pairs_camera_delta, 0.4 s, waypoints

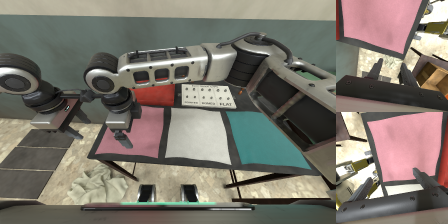R -120 55 381, 0 62 79, 0 -79 62, 110. L -291 56 380, 0 61 79, 0 79 -61, 49. Base. Head 0 52. Camera 451, 0 -61 -79

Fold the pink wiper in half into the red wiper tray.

R: position x=+0 y=+0 z=-1 | L: position x=+0 y=+0 z=-1 rotation rx=+0.1 ry=+0.0 rz=+0.0 | base forward=+58 left=+0 turn_left=-0.9 | head pan=+0.0 tilt=-0.1
